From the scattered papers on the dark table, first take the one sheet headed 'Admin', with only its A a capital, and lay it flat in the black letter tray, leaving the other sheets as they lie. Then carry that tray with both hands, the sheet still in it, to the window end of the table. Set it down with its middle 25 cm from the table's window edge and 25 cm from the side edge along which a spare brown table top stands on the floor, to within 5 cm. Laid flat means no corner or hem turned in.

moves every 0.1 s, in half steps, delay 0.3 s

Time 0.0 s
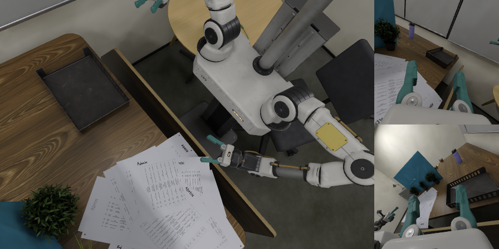C567 R492674431440507420428540557072e534603434 L554697302405507531531495595072e646628275

hold
R494502492504498499500 L503494490499498497500e506494508
R481508481513496498500 L506488475499496496500e522484518
R466516468522492497500 L508478454499492491500e534472532
R455522458531490495496 L512470439498488487500e538462544
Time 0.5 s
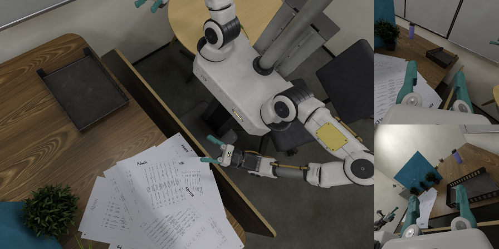C567 R492675431441507420428540557072e534603434 L554696302405507531531495595072e646628275

R448524452535488495500 L515464427497486484500e536454552
R445526449538486493500 L517462421497484484500e525448552
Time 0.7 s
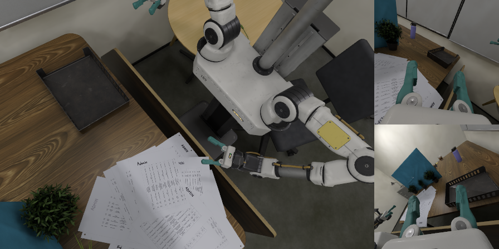C567 R490676429442512419427538558072e534602433 L554695300405509529529495596072e647627277

R443528448540486494500 L516462417497482482500e504440552
R443526450540486494497 L516462417497482482500e486436550
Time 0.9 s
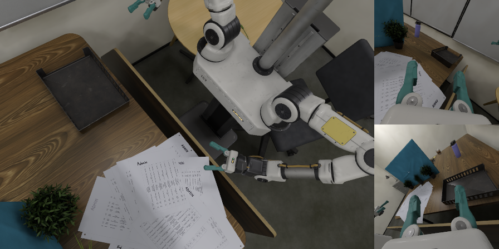C567 R484679423447524419425531558068e532600428 L556691291404516524524495597072e653621283

R443526450540488494500 L516460417497484484500e483444547
R443526450540488494500 L516458417495484484500e488456542
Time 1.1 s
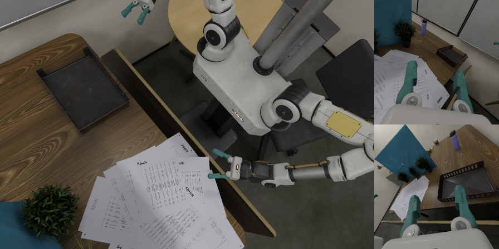C567 R479681419450533420423527558068e532599426 L557688285404520520519495598072e654618286

R443526450540488494500 L518460418495484484500
R443524450539486496497 L518460418497484484500
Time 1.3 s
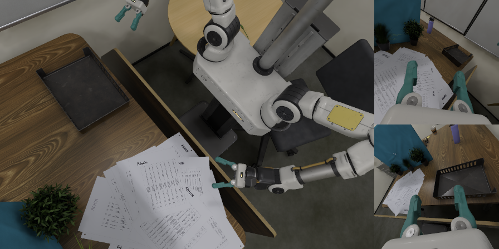C567 R472684413456547423420519557065e530598420 L559684275405528513512495599072e651609293

R442526445540488494500 L518460418497484484500
R442526439540490494500 L516460419497484484500
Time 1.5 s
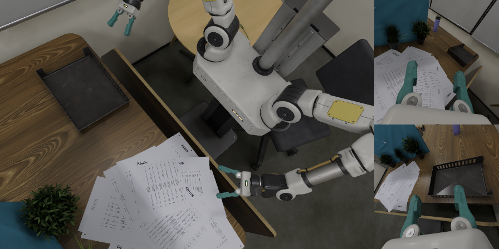C567 R466687408460557428418514556065e529597416 L560680267406534508507496600072e650604297

R449524423536498493500 L516462425497484484500
R461520405529506495496 L515468435496486486500
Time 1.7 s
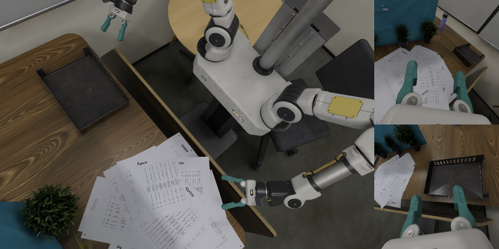C567 R461690403465567435416508553062e527598413 L562676259408539502501496600072e646600300

R476514391521516494500 L513474447497488489500
R489508385512524495500 L511480459496492492500
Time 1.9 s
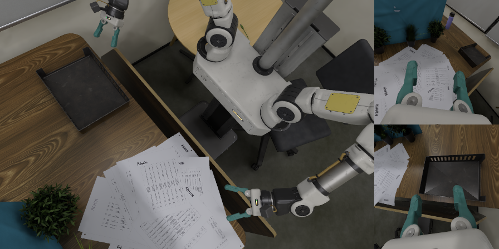C567 R455693396468576443415504552062e525598408 L564672251410544497496498600072e642598302

R497506381508528496500 L508486475497494495500
R500504382506530496497 L505494491
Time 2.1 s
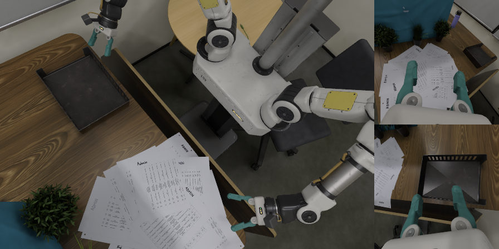C567 R453694389468579448416502554058e524598406 L564670247412547494493499600072e641597303

R498504382506530496500
R498504382505530497500
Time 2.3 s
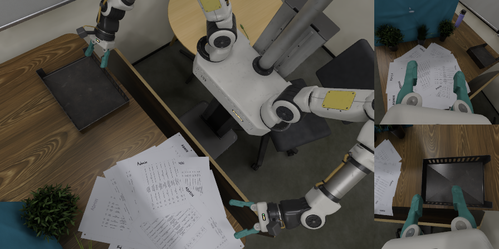C567 R451695374465582455422501563058e525597398 L565668243414550491490500599072e639596304

R500506382503528497500
R502506383503528497497
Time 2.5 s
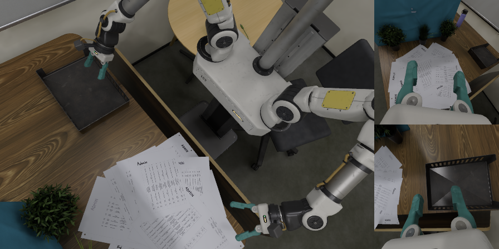C567 R451696363462584461429501571055e526597392 L565668242414550491489500599072e639596304

R510504385503528497500
R521502385503526497500
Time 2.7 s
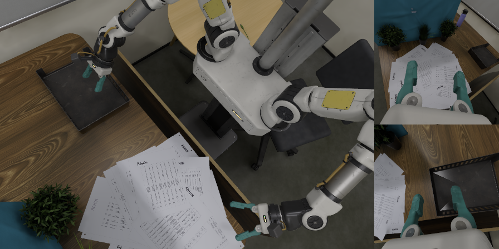C567 R451696354460584465435501576055e526598389 L565668242414550491489500599072e639596304

R536500390503522499500
R552500393501518503500
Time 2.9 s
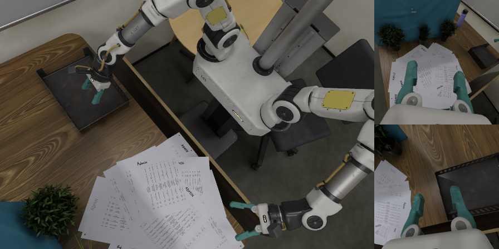C567 R451697340458586470444501583052e529601374 L565668242414550491489500599072e639596304

R564500401499514504500
R573498406499512504497
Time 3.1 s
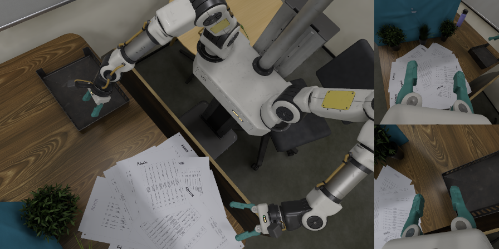C567 R454698328456586475450501587052e534604364 L565668242414550491489500599072e639596304

R576498407499510504500
R576498407499510504496
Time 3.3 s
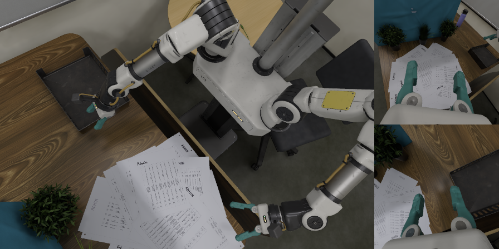C567 R460698318454586477455500589052e542607356 L566668242414550491489500599072e639596304

R576500407499510504500e582546453
R576500409499510504500
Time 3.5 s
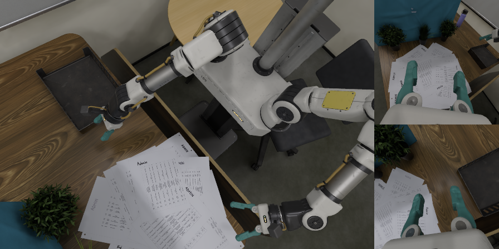C567 R467697309452585478458500591052e550610350 L566668242414550491489500599072e639596304

R576500409497510503500
R576498409497510503500
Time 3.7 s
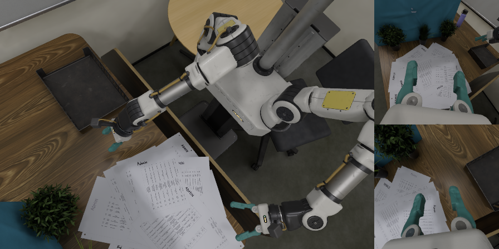C567 R474697300451585480461499592048e558614345 L566668242414550491489500599072e639596304

R570498415497510503500
R565500424499510504497
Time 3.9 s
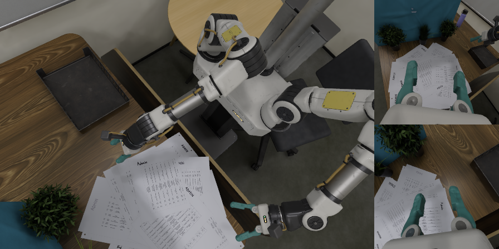C567 R482698291449584481464499593048e566619342 L566668242414550491489500599072e639596304

R552500437499508504500
R541500452497504503497
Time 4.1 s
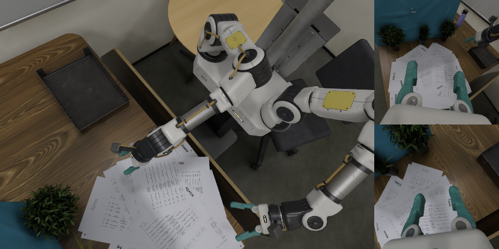C567 R489697282447583482468500595048e571626339 L566668242414550491489500599072e639596304

R524498470497502501500
hold
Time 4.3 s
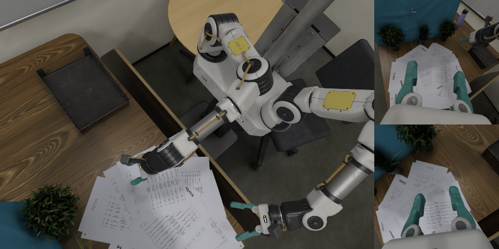C567 R494698275446582484471499596048e575631337 L566668242414550491489500599072e639596304

hold
R501498504
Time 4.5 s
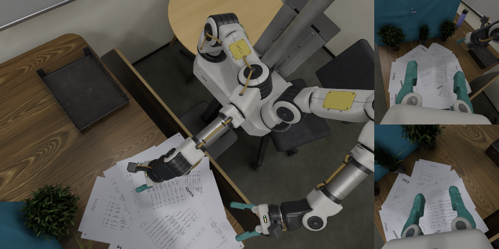C567 R497698271445582484471500596045e576634337 L566668242414550491489500599072e639596304

hold
hold
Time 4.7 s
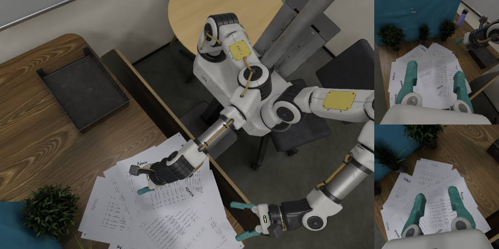C567 R497698271445582484472500596045e576634336 L566668242414550491489500599072e639596304

hold
hold
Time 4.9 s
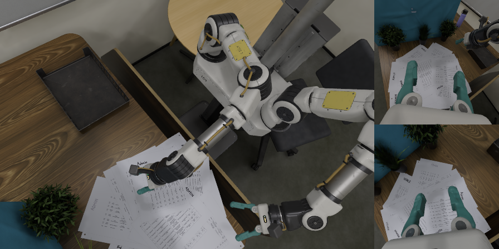C567 R498698271445582484471500596045e576634336 L566668242414550491489500599072e639596304

hold
R499496504 L501496504
R498496506 L500496506
L500496506
hold
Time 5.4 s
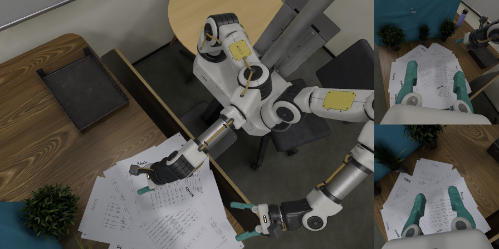C567 R497698271445582484471500596045e576634337 L566668242414550491489500599072e639596304

hold
hold
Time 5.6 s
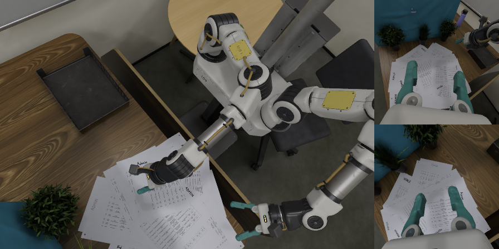C567 R497697271445582484471500596045e576633337 L566668243414550491489500599072e639595304

R501500503 L501500503
R501508503e496508501 L501508503e503514497
R501518503e496518501 L501518504e503524499
R499528504e496532501 L501528504e500536500
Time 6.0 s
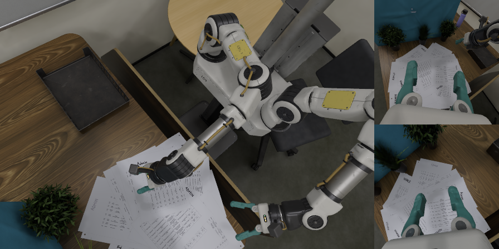C567 R497697271445582484471500596045e576633337 L566668242414550491489500599072e639595304

R499538502e498542499 L499538502e501542498
R499548504e499550497 L499548502e502550492
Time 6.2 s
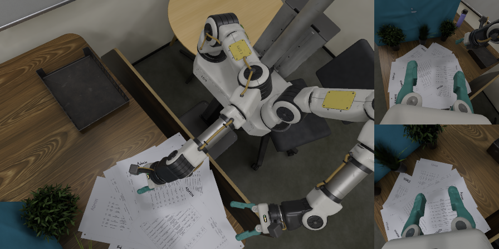C567 R497698271445582484471500596045e576634337 L566669242414550491489500599072e639596304

R501558503e499554497 L501556503e506554489
R501554503e499552497 L501552504e504552493
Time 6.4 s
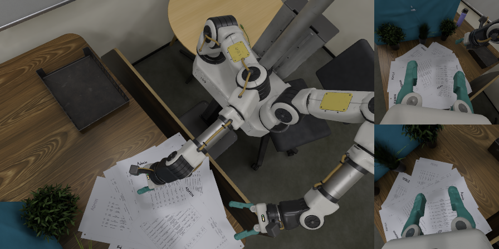C567 R497702271445582484471500596045e575639337 L566673243414550491489500599072e639601304

R501546503e500548500 L501546504e501548496
R499540504e500546500 L501542504e501546498
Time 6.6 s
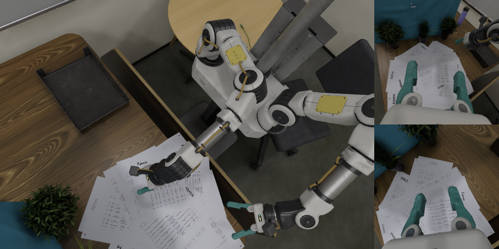C567 R497706271445582484471500596045e575641337 L565676242414550491489500599072e639604304

R499544504e500548500 L501544504e501548498
R499546502e498548499 L499544502e501548498
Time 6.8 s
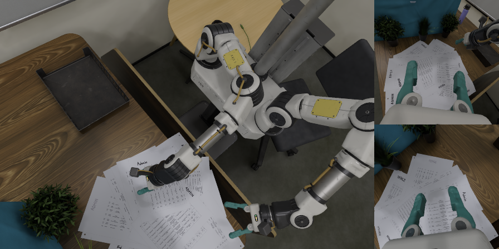C567 R497712271445582484471500596045e575646336 L566682242414550491489500599072e640609303

R501544503e498548499 L499542502e499548497
R501544503e500548500 L501544503e499548497
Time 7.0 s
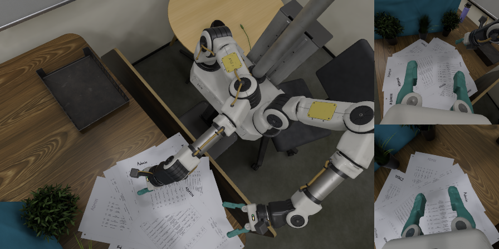C567 R497717271445582484471500596045e575653336 L566688243414550491489500599072e640615303

R501540503e500546500 L501542504e498546499
R501544503e498548499 L501544504e501548498
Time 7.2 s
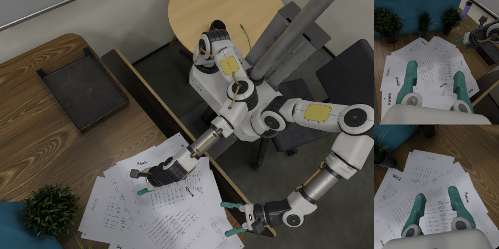C567 R497721271445582484471500596045e575655336 L566691243414550491489500599072e640618303

R499544502e498548499 L499544504e501548496
R499544504e498548499 L499542502e501546498
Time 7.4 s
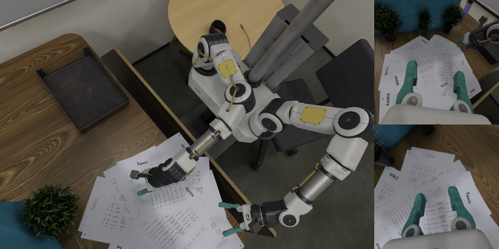C567 R497725271445582484471500596045e575660336 L566696242414550491489500599072e640622303

R499542504e500546500 L501542503e499546497
R501542503e500546500 L501542503e501546498
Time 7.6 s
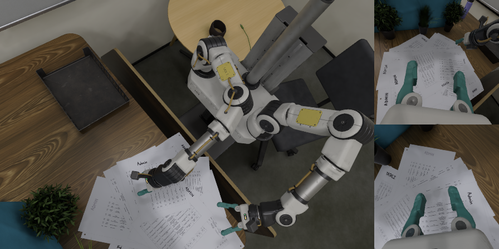C567 R497731271445582484471500596045e575667336 L566701243414550491489500599072e640629303

R501542503e500546500 L501542504e501546498
R501542503e498546499 L499542502e501546498
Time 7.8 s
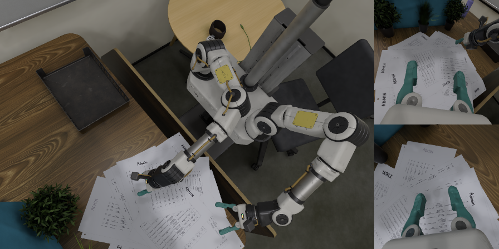C567 R497735271445582484471500596045e575671336 L566706242414550491489500599072e640633303

R499542502e498546499 L499542502e499546497
R499542502e498546499 L499540502e499546497
